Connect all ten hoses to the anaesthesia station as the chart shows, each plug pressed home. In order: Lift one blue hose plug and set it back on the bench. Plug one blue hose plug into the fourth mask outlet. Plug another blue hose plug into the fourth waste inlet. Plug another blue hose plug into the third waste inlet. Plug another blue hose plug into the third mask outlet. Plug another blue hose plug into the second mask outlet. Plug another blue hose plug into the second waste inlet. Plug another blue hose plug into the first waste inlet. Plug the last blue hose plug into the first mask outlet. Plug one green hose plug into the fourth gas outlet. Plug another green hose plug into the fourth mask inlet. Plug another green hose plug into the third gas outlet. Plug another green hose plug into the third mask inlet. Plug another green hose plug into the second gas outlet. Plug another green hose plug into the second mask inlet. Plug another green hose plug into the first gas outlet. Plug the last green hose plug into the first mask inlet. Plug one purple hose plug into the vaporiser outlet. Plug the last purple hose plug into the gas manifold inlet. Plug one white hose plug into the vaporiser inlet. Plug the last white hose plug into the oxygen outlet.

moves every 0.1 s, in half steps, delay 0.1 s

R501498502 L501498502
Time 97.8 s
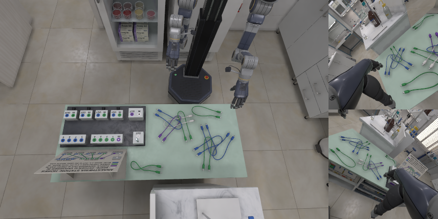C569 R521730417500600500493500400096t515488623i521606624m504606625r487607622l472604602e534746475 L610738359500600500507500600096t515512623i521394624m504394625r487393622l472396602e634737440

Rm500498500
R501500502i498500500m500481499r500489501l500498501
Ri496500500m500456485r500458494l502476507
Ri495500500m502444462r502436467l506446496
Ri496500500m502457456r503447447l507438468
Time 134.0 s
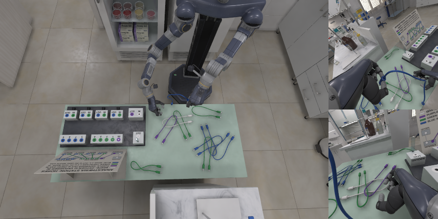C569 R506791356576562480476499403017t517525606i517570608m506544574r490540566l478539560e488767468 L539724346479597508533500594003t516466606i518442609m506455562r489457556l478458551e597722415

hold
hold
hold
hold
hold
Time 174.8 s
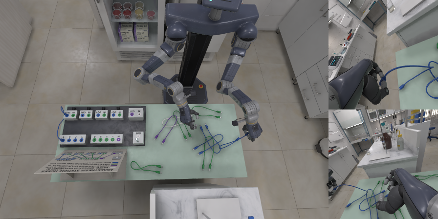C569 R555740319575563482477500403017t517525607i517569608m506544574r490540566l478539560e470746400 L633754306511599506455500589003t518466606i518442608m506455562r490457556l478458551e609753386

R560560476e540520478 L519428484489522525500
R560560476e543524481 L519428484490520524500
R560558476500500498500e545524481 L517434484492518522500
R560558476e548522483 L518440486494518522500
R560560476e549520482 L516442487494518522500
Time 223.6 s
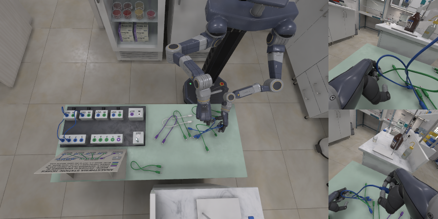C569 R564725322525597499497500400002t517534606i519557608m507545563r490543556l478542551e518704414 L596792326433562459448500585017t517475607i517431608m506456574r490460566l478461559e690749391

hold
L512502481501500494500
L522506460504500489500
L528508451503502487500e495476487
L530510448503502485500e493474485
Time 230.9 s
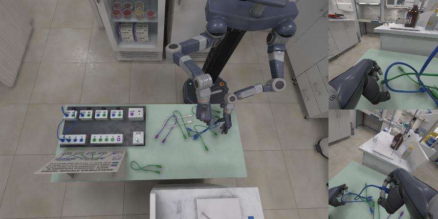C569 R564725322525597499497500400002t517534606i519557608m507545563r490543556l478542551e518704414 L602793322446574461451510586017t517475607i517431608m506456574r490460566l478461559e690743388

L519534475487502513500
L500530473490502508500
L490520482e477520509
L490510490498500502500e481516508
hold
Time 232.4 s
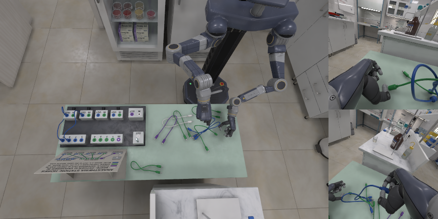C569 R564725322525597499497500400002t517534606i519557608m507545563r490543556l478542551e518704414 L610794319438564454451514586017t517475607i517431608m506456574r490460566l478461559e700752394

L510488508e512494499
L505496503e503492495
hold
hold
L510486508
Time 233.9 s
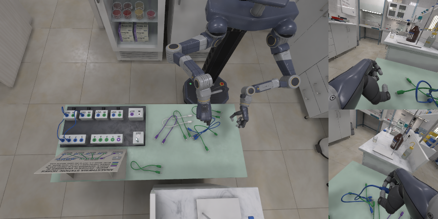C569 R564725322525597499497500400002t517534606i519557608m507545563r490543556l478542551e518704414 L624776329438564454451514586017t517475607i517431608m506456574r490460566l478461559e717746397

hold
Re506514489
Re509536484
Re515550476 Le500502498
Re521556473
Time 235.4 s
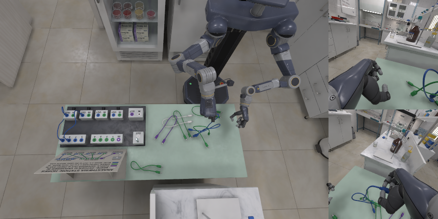C569 R567711323530595499497500400002t517534606i518557608m507545562r490543556l478542551e526713404 L624776329438564454451514586017t517475607i517431608m506456574r490460566l478461559e718746397

R512448508501500494500t502513493i503486492
R511448506501500496500t502515492i503485490m500500501e510464492
R511448506499500496500t502517491i504484489e507464496
R511450506499500494500
R511450506501500494500
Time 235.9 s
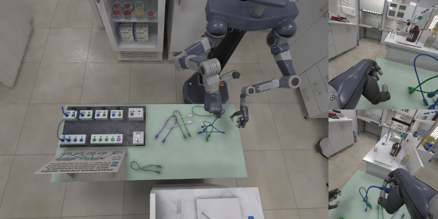C569 R570697324535594499497500400002t517534606i518557608m507545563r490543556l478542551e528704402 L624776329438564454451514586017t517475607i517431608m506456574r490460566l478461559e718746397

R511448506501500494500
R511448506499500494500
R512450508499500496500e527482482
R510460506499500496500e526488480
R507472505e518490488
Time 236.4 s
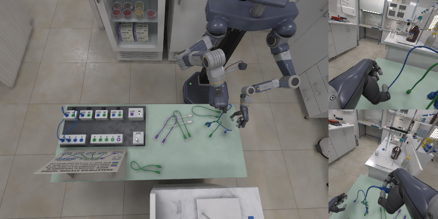C569 R573683325540592499497500400002t517534606i518557608m507545563r490543556l478542551e533697398 L624776329438564454451514586017t517475607i517431608m506456574r490460566l478461559e718746397

R503484503500500498500e509492494
Re507500494
hold
hold
hold
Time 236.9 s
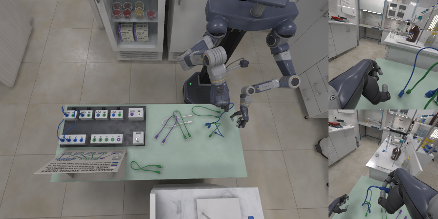C569 R573681325541591499497500400002t517534606i518557608m507545563r490543556l478542551e535696397 L624776329438564454451514586017t517475607i517431608m506456574r490460566l478461559e718746397

hold
hold
hold
hold
hold
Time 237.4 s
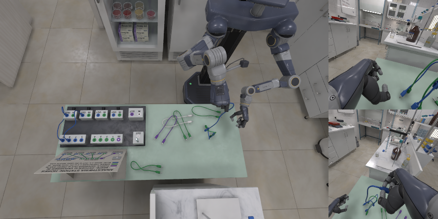C569 R573681325541591499497500400002t517534606i518557608m507545563r490543556l478542551e535696397 L624776329438564454451514586017t517475607i517431608m506456574r490460566l478461559e718746397

hold
hold
hold
hold
hold
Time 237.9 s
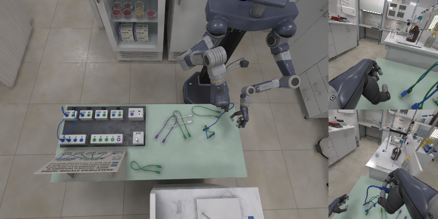C569 R573681325541591499497500400002t517534606i518557608m507545563r490543556l478542551e535696397 L624776329438564454451514586017t517475607i517431608m506456574r490460566l478461559e718746397

hold
hold
hold
Re517512484
Re532524470
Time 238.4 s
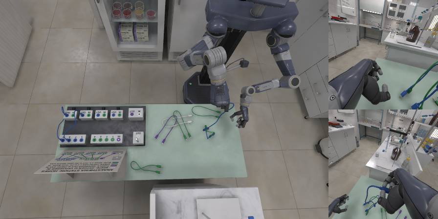C569 R573681325541591499497500400002t517534606i518557608m507545563r490543556l478542551e535696397 L624776329438564454451514586017t517475607i517431608m506456574r490460566l478461559e718746397

Re540524467
Re541522471
Re541516473
Re545516474
R503494503500500500500
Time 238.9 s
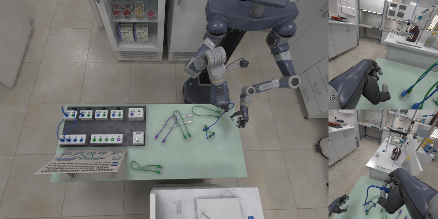C569 R573681325541591499497500400002t517534606i518557608m507545563r490543556l478542551e545702389 L624776329438564454451514586017t517475607i517431608m506456574r490460566l478461559e718746397

R503482503501502496500
R501468504500504490500
R501458504499504484500
R500454502498504482500
R502452502498506482500
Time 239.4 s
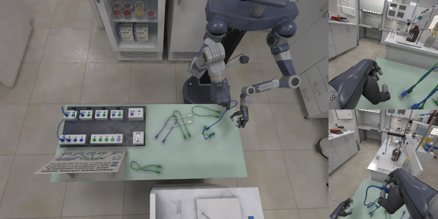C569 R574674325550587497495500400002t517534606i518557608m507545563r490543556l478542551e549699387 L624776329438564454451514586017t517475607i517431608m506456574r490460566l478461559e718746397

R503452503499506484500t503515492i504485490
R503452503499506484500t502511494i502489493m500500499
R501458504499506484500t502507497i502492496
R501468504499504488500
R500480502498502492500
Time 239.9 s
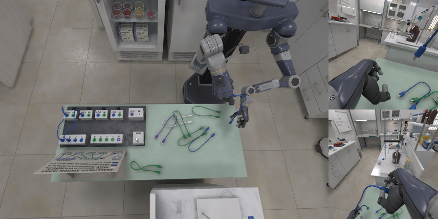C569 R574661325562578494489500401002t518534606i519557608m507545562r490543556l478542551e550691388 L624776329438564454451514586017t517475607i517431608m506456574r490460566l478461559e718746397

R502490502i501492495
hold
hold
hold
hold
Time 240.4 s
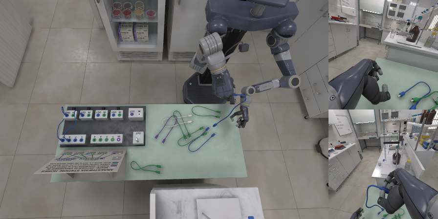C569 R574659324564577493489500401002t518534606i518557608m507545562r490543556l478542551e550690389 L624776329438564454451514586017t517475607i517431608m506456574r490460566l478461559e718746397

hold
hold
hold
hold
hold
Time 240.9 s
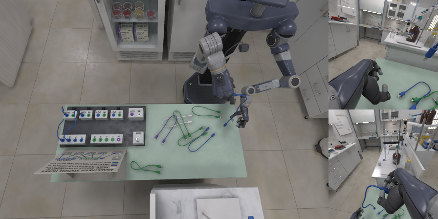C569 R574659324564577493489500401002t518534606i518557608m507545562r490543556l478542551e550690389 L624776329438564454451514586017t517475607i517431608m506456574r490460566l478461559e718746397

hold
hold
hold
hold
hold
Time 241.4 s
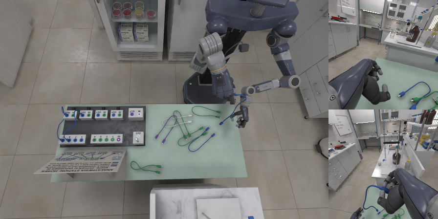C569 R574659324564577493489500401002t518534606i518557608m507545562r490543556l478542551e550690389 L624776329438564454451514586017t517475607i517431608m506456574r490460566l478461559e718746397

hold
hold
hold
hold
hold
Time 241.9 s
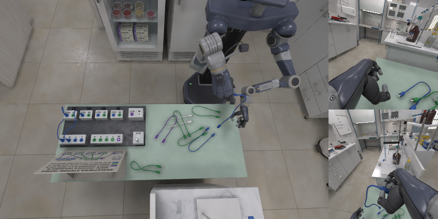C569 R574659324564577493489500401002t518534606i518557608m507545562r490543556l478542551e550690389 L624776329438564454451514586017t517475607i517431608m506456574r490460566l478461559e718746397

hold
hold
hold
hold
hold
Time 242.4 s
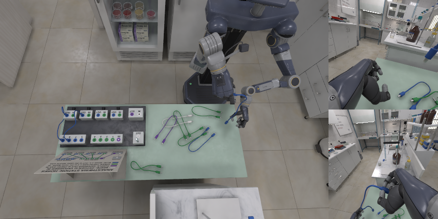C569 R574659324564577493489500401002t518534606i518557608m507545562r490543556l478542551e550690389 L624776329438564454451514586017t517475607i517431608m506456574r490460566l478461559e718746397

hold
hold
hold
hold
hold
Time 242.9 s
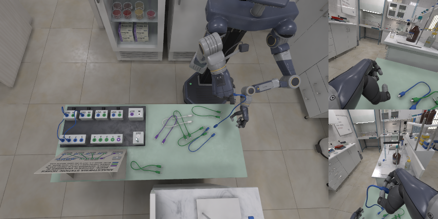C569 R574659324564577493489500401002t518534606i518557608m507545562r490543556l478542551e550690389 L624776329438564454451514586017t517475607i517431608m506456574r490460566l478461559e718746397

hold
Rt500507496m500500501
hold
hold
hold
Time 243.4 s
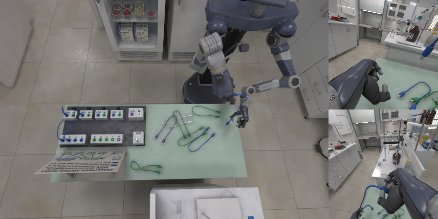C569 R574659324564577493489500401002t518534606i518557608m507545563r490543556l478542551e550690389 L624776329438564454451514586017t517475607i517431608m506456574r490460566l478461559e718746397

hold
hold
hold
hold
hold
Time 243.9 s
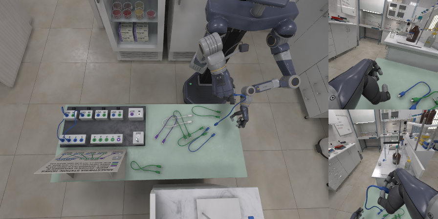C569 R574659324564577493489500401002t518534606i518557608m507545563r490543556l478542551e550690389 L624776329438564454451514586017t517475607i517431608m506456574r490460566l478461559e718746397

hold
hold
hold
hold
hold
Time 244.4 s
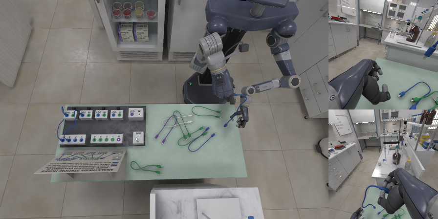C569 R574659324564577493489500401002t518534606i518557608m507545563r490543556l478542551e550690389 L624776329438564454451514586017t517475607i517431608m506456574r490460566l478461559e718746397

hold
hold
hold
hold
hold
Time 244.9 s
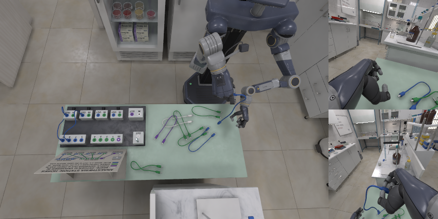C569 R574659324564577493489500401002t518534606i518557608m507545563r490543556l478542551e550690389 L624776329438564454451514586017t517475607i517431608m506456574r490460566l478461559e718746397

hold
hold
hold
hold
hold
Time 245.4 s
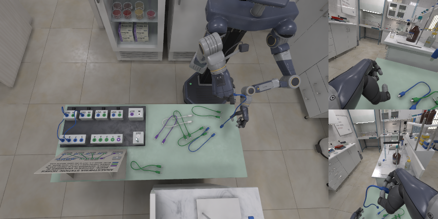C569 R574659324564577493489500401002t518534606i518557608m507545563r490543556l478542551e550690389 L624776329438564454451514586017t517475607i517431608m506456574r490460566l478461559e718746397

hold
hold
hold
hold
hold
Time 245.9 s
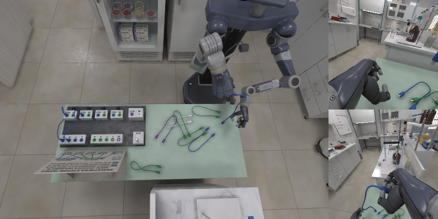C569 R574659324564577493489500401002t518534606i518557608m507545563r490543556l478542551e550690389 L624776329438564454451514586017t517475607i517431608m506456574r490460566l478461559e718746397

hold
hold
hold
hold
hold
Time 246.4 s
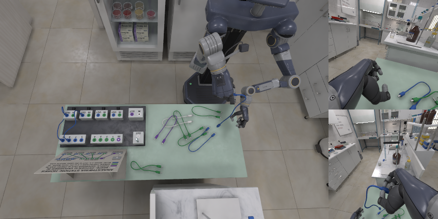C569 R574659324564577493489500401002t518534606i518557608m507545563r490543556l478542551e550690389 L624776329438564454451514586017t517475607i517431608m506456574r490460566l478461559e718746397

hold
hold
hold
hold
hold
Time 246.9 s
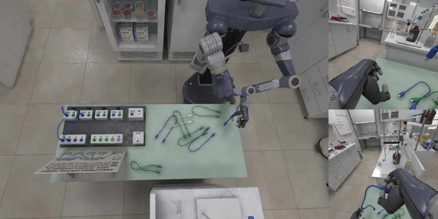C569 R574659324564577493489500401002t518534606i518557608m507545563r490543556l478542551e550690389 L624776329438564454451514586017t517475607i517431608m506456574r490460566l478461559e718746397

hold
hold
hold
hold
hold
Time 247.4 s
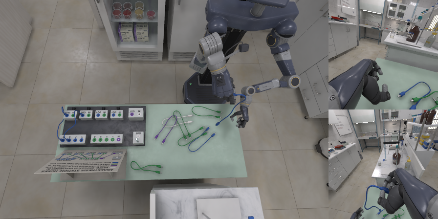C569 R574659324564577493489500401002t518534606i518557608m507545563r490543556l478542551e550690389 L624776329438564454451514586017t517475607i517431608m506456574r490460566l478461559e718746397

hold
hold
hold
hold
hold
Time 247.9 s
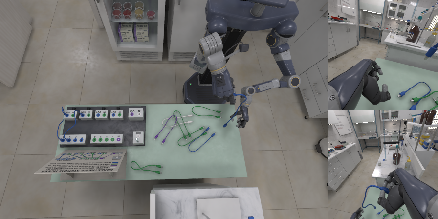C569 R574659324564577493489500401002t518534606i518557608m507545563r490543556l478542551e550690389 L624776329438564454451514586017t517475607i517431608m506456574r490460566l478461559e718746397

hold
R508498500 L513506485502504502500
R515498495 L525514464505510505500
R522498489500498502500e523492493 L537522447508516507500e534478507
R528500486500496502500 L546526439508520507500e533466501
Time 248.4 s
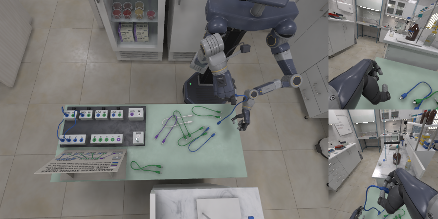C569 R576659323564577493489500401002t518534606i518557608m507545563r490543556l478542551e551690388 L627778324434563459455511589017t517475607i517431608m506456574r490460566l478461559e720745398

R530502485500496502500 L549528436510520508500e527456494
R531504485 L546526439510520508500e515446482
R535514482499496504500 L538518451508516507500
R540526477499496504500 L527510465505510503500
R545536474501496504500 L513502483
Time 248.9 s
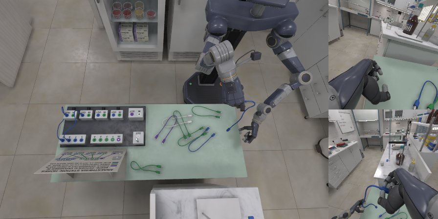C569 R585662317562579496493500400002t518534606i518557608m507545563r490543556l478542551e557689386 L638785309425562477471501596017t517475607i517431608m506456574r490460566l478461559e726734395

R549540471501494504500 L503498497
R551542472499494504500 L500500502500500500500
R549542473499494504500
R543544474
R540544477498496502500
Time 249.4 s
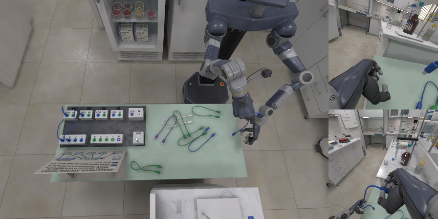C569 R598674309558581499498500400002t518534606i518557608m507545563r490543556l478542551e565695382 L639786307425562478472500596017t517475607i517431608m506456574r490460566l478461559e725731394

R535544482498496502500
R528546486500496502500
R522548489
R520552489498498502500
R517558492
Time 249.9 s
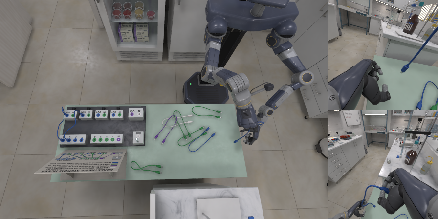C569 R606688303557582501502500400002t518534606i518557608m507545563r490543556l478542551e569704380 L639786307425562478472500596017t517475607i517431608m506456574r490460566l478461559e725731394

R513562495
R508564498
R502560502500498500500e491548504
R498546502
R498530502
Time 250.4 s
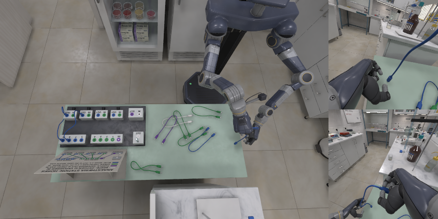C569 R609705302556583502503500400002t518534606i518557608m507545563r490543556l478542551e569718380 L639786307425562478472500596017t517475607i517431608m506456574r490460566l478461559e725731394

R498528502 L492504500
R499530504 L483512498
R498532502 L474520495
R500528502 L472524492
R500526502 L474518495
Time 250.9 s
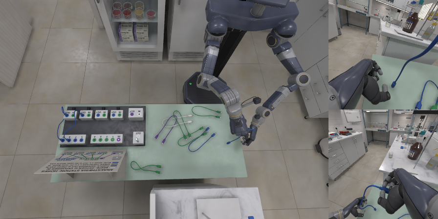C569 R608714302556583501503500400002t518534606i518557608m507545563r490543556l478542551e568726382 L634789306425562478472500596017t517475607i517431608m506456574r490460566l478461559e722734393

R501522504 L483512498
R501512504 L492504500
hold
hold
hold
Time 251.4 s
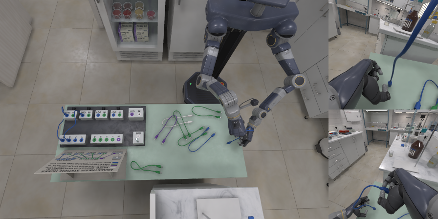C569 R608718302556583501503500400002t518534606i518557608m507545563r490543556l478542551e568730383 L631792305425562478472500596017t517475607i517431608m506456574r490460566l478461559e718737392

hold
hold
hold
L498498502
hold
hold
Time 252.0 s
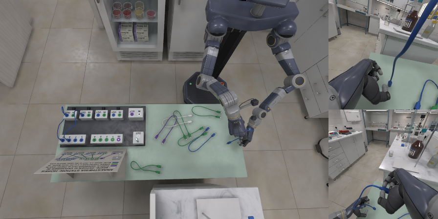C569 R609718302556583502503500400002t518534606i518557608m507545563r490543556l478542551e568730383 L631792305425562478472500596017t517475607i517431608m506456574r490460566l478461559e718737392

hold
L498506498497508505500
L495514495492518510500
L492520493490522512500
L492522492492524512500
L490522492492524512500
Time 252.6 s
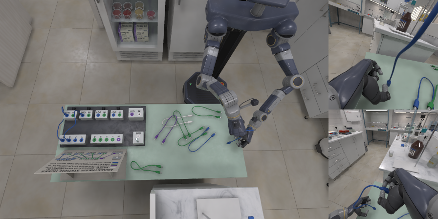C569 R609718302556583502503500400002t518534606i518557608m507545563r490543556l478542551e568730383 L630794304419556484482503598017t517475607i517431608m506456574r490460566l478461559e716739392

L488520490491524514500
L476522493493522514500
L468518495496518509500
L471512500
L480504504498502502500
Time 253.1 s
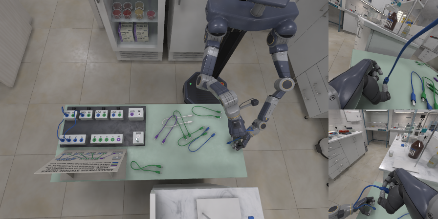C569 R609718302556583502503500400002t518534606i518557608m507545563r490543556l478542551e568730383 L624800302411546499503508600017t517475607i517431608m506456574r490460566l478461559e700742388

L491500504
hold
Ll500501501
hold
Lt501496500i501504500
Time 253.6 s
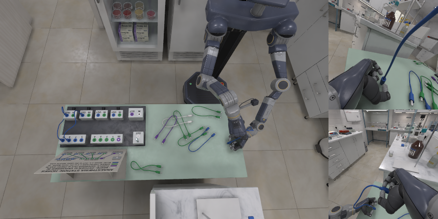C569 R609718302556583502503500400002t518534606i518557608m507545563r490543556l478542551e568730383 L621801302411545500504509600017t517475607i517431608m506456574r490460566l479461559e697744388

Lt501495500i501505500
Li501505500
Li500505500l500499500
Li500505500
Lt499499500i500505500
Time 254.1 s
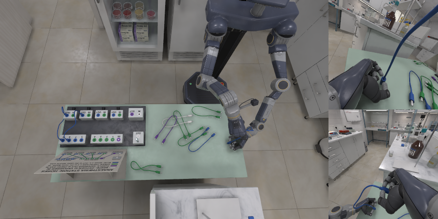C569 R608718302556583502503500400002t518534606i518557608m507545563r490543556l478542551e568730383 L621801302411545500504509600009t518470607i518436608m506456574r490460566l479461560e697744388

Lt500497500i501505500
Lt500496500i501505500
Lt500496500i501505500
Lt500499499i500502499
Lt501496497i501504497m500500498r500500498l500500498
